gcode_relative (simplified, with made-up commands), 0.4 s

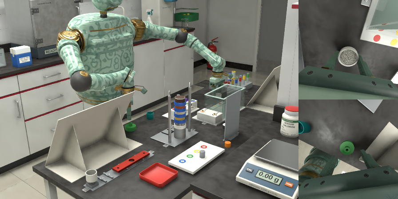R 316 -86 89, 1 -1 -100, 72 -70 1, 75. L 421 588 33, 1 0 -100, 1 -100 0, 56. Base. Camera 1543 -1234 794, -64 68 -35, 73 68 -3

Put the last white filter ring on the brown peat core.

T2 G91 G1 X5.7 Y-68.2 Z42.0 A0.0 B0.0 C0.0 S42.7
